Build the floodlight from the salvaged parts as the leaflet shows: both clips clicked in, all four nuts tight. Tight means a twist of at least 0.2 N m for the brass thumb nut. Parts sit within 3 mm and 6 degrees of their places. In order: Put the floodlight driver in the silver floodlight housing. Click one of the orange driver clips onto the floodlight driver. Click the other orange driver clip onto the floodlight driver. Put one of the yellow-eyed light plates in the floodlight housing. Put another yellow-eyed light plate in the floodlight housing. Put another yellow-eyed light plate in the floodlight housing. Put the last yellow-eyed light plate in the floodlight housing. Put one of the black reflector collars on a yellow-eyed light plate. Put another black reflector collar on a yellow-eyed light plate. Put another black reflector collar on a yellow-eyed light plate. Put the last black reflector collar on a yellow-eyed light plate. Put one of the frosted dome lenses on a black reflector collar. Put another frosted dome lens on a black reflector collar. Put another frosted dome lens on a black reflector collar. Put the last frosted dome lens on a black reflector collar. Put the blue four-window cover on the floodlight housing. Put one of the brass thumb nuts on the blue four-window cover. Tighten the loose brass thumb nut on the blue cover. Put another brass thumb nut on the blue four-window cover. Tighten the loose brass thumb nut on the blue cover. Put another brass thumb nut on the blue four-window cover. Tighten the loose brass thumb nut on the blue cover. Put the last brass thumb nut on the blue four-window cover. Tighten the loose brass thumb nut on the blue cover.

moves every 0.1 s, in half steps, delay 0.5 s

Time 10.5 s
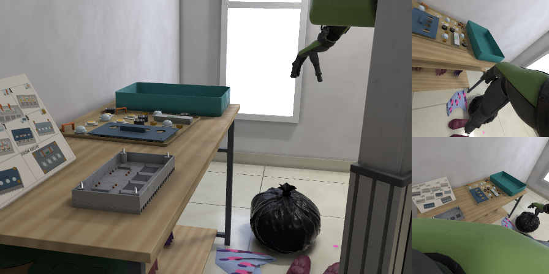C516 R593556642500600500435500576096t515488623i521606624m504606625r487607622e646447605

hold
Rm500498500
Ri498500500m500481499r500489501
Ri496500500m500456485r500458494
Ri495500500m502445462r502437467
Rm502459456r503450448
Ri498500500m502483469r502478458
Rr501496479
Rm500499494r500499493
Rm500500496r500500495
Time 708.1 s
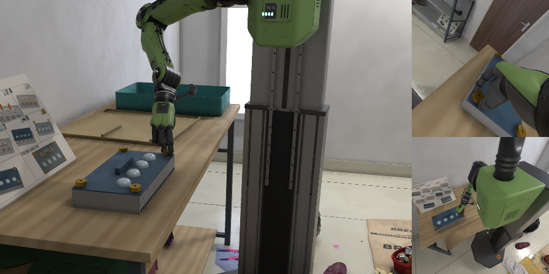C516 R473597546500600499494499400004t504534625i527562626m507544570r490542562e454507629

Rt504499500i497500500
Rt502497500i498502500
Rt501495500i499504500
Rt499496500i501503500
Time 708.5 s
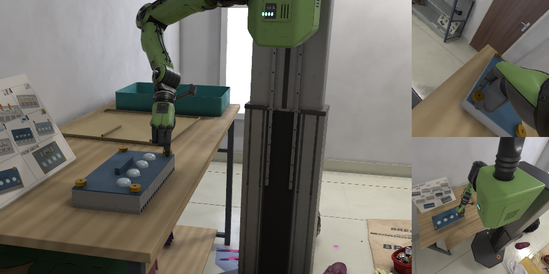C516 R473597546500600499494499400010t512530625i518566626m507544570r490542562e454507629

Rt492498500i507501500
Rt485503500i513497500
Rt483508500i515493500
Rt489509500i510492500
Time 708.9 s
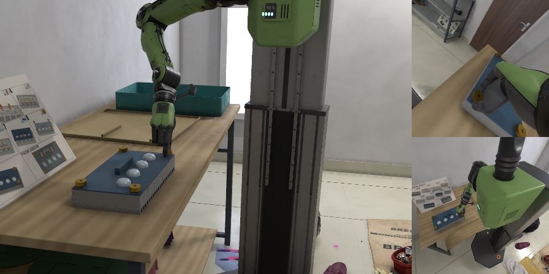C516 R473597546500600499494499400015t516527625i515568626m507544570r490542562e454507629

Rt499510499i502492499
Rt507511499i496490498
Rt509510499i494490497
Rt508504500i495492498
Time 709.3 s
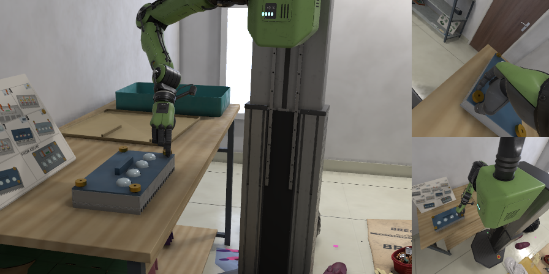C516 R473597546500600499494499400013t502527625i528567626m507544570r490542562e454507629

Rt508504500i495493498
Rt509504499i494494497
Rt510504498i493494497
Rt511505498i493493497
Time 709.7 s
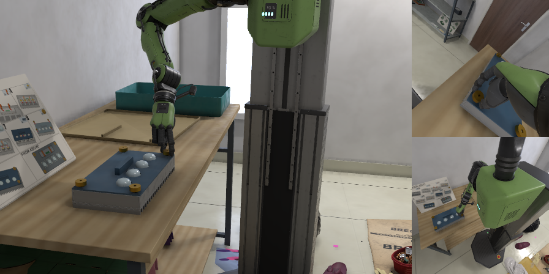C516 R473597546500600499494499400000t501537624i530560626m507544570r490542562e454507629

Rt511506498i493493497
Rt510507498i493491497
Rt510508497
hold
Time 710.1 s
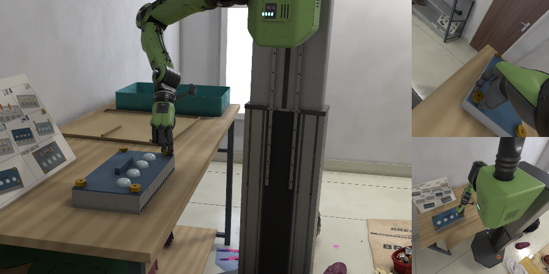C516 R473597546500600499494499400005t505533625i526563626m507544570r490542562e454507629

Rt503498500i498501500
Rt502495500i499504500
Rt501495500i499504500
Rt495497500i504503500
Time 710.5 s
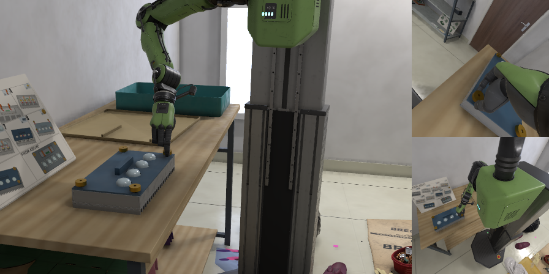C516 R473597546500600499494499400010t513529625i516566626m507544570r490542562e454507629

Rt487501500i511499500
Rt483506500i515494500
Rt486508500i513492500
Rt495509499i505492499
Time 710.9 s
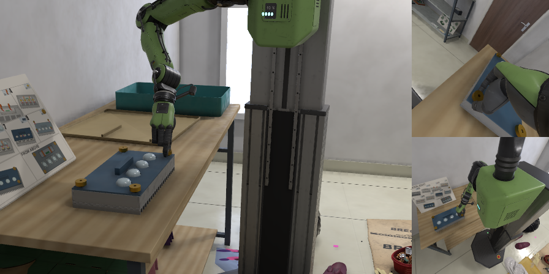C516 R473597546500600499494499400016t517525624i515569626m507544570r490542562e454507629

Rt504510499i498491498
Rt508511499i494490498
Rt509506500
Ri495493498
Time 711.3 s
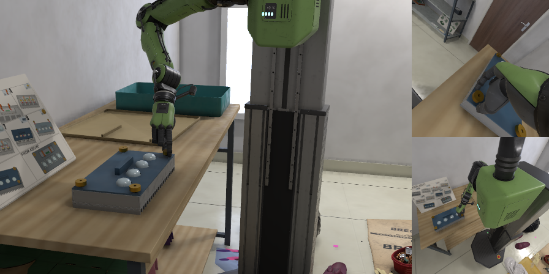C516 R473597546500600499494499400011t500529625i530565626m507544570r490542562e454507629

Rt509504499i495494497
Rt509504499i494494497
Rt510505498i493494497
Rt511506498i493493497
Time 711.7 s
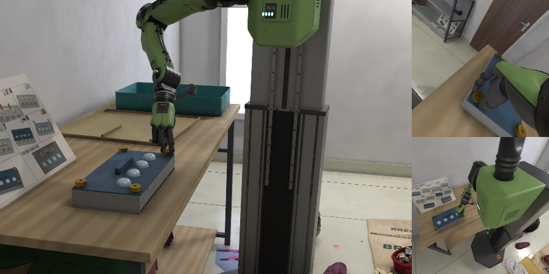C516 R473597546500600499494499400001t501536624i529560626m507544570r490542562e454507629

Rt511507497i493492497
Rt510508497i494491497
Rt508509497
Rt504499500i497500500
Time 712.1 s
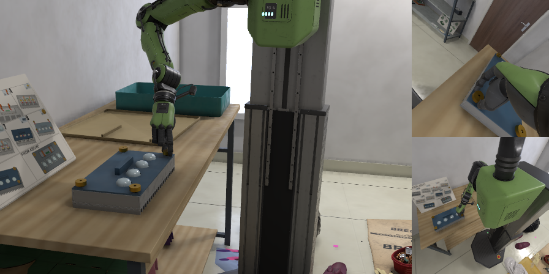C516 R473597546500600499494499400006t506532625i525563626m507544570r490542562e454507629

Rt502496500i498503500
Rt501495500i499504500
Rt497496500i502503500
Rt491499500i509501500
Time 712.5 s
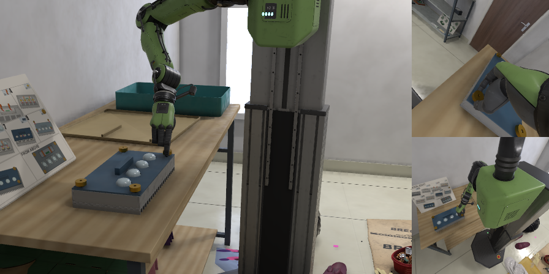C516 R473597546500600499494499400011t515529624i516566625m507544570r490542562e454507629

R500500500t485504500i514496500
Rt485508500i515493500
Rt491509500i508492500
Rt500510500i501491499
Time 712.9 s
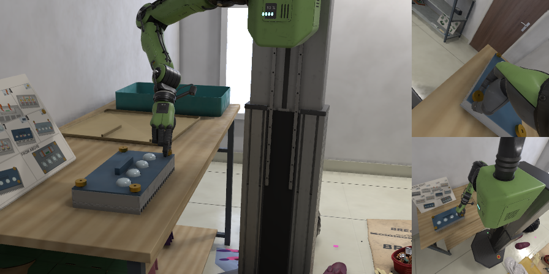C516 R473597546500600499494499400017t516525624i515570626m507544570r490542562e454507629

Rt507511499i495489498
Rt508510499i494490497
Rt508505500i495493498
Rt508504500i494493498
